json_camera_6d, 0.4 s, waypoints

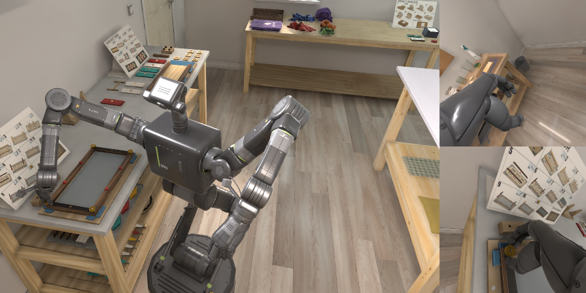R -746 233 1407, -2 79 62, -73 -43 53, 23, tips 11 27 124, 24 66 125, 6 64 124, -10 43 56, -22 42 51. L 10 315 974, -2 78 62, 75 -40 53, 46, tips 15 -16 124, 24 -77 125, 6 -77 125, -10 -40 66, -22 -39 60. Base. Camera 1119, 1 -79 -62
{"right": {"position": [-0.746, 0.233, 1.407], "rotation": [-0.684, 0.442, -0.580, -0.729, -0.432, 0.531], "gripper": 0.023, "thumb": [0.011, 0.027, 0.124], "index": [0.024, 0.066, 0.125], "middle": [0.006, 0.064, 0.124], "ring": [-0.010, 0.043, 0.056], "little": [-0.022, 0.042, 0.051]}, "left": {"position": [0.010, 0.315, 0.974], "rotation": [-0.661, -0.474, 0.582, 0.751, -0.401, 0.525], "gripper": 0.046, "thumb": [0.015, -0.016, 0.124], "index": [0.024, -0.077, 0.125], "middle": [0.006, -0.077, 0.125], "ring": [-0.010, -0.040, 0.066], "little": [-0.022, -0.039, 0.060]}, "base": [0.000, 0.000, 0.000]}

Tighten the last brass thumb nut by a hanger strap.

{"right": {"position": [-0.746, 0.233, 1.407], "rotation": [0.135, 0.612, -0.779, -0.991, 0.078, -0.110], "gripper": 0.032, "thumb": [0.015, 0.024, 0.124], "index": [0.024, 0.069, 0.125], "middle": [0.006, 0.070, 0.125], "ring": [-0.009, 0.039, 0.062], "little": [-0.022, 0.039, 0.056]}, "left": {"position": [0.010, 0.314, 0.975], "rotation": [-0.661, -0.473, 0.583, 0.751, -0.401, 0.525], "gripper": 0.046, "thumb": [0.015, -0.016, 0.124], "index": [0.024, -0.076, 0.125], "middle": [0.006, -0.077, 0.125], "ring": [-0.010, -0.040, 0.066], "little": [-0.021, -0.039, 0.059]}, "base": [0.000, 0.000, 0.000]}
